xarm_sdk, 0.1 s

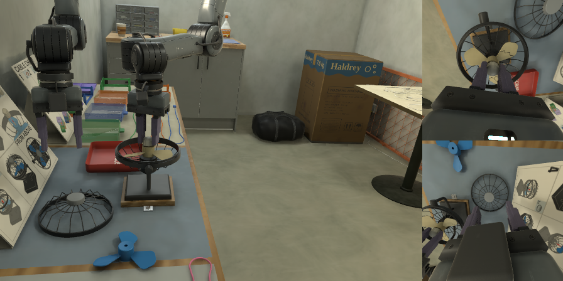R 537 -157 195, 15 4 -99, 27 -96 0, 58. L 421 24 163, 0 0 -100, -30 -95 0, 26. Base. Camera 1273 64 514, -92 13 -38, 11 99 7
right.set_servo_cartesian([536.6, -157.4, 195.0, -180.0, -8.7, 15.5])
right.set_gripper_position(525)
left.set_servo_cartesian([420.8, 23.5, 163.3, 179.9, 0.0, -17.4])
left.set_gripper_position(240)
base.move(0.0, 0.0, 0.0)

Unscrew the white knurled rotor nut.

right.set_servo_cartesian([536.9, -157.4, 195.0, -180.0, -8.7, 15.5])
left.set_servo_cartesian([421.0, 23.6, 163.0, 179.9, 0.0, -17.8])
left.set_gripper_position(330)
